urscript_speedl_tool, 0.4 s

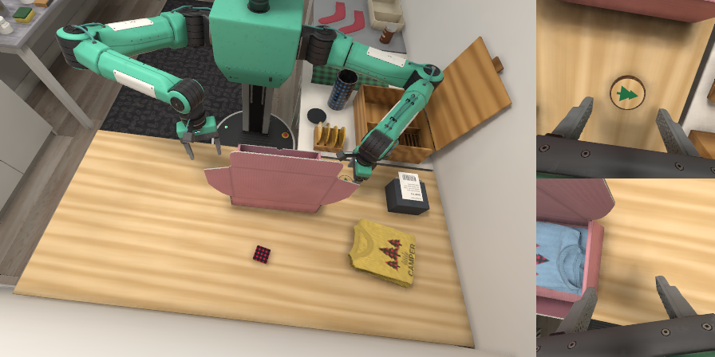R -156 702 447, 11 97 -22, -97 6 -23, 77. L 374 817 444, 0 100 0, 12 0 99, 83. Base. Camera 888, 6 89 46, 100 -7 0

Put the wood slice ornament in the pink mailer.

speedl(in_tool([0.000, 0.000, 0.000, 0.00, 0.00, 0.00]), a=5) # right
rq_move(76) # right
speedl(in_tool([0.002, 0.002, 0.040, 0.00, 0.00, 0.00]), a=5) # left
rq_move(66) # left
set_base([0.000, 0.000, 0.000])
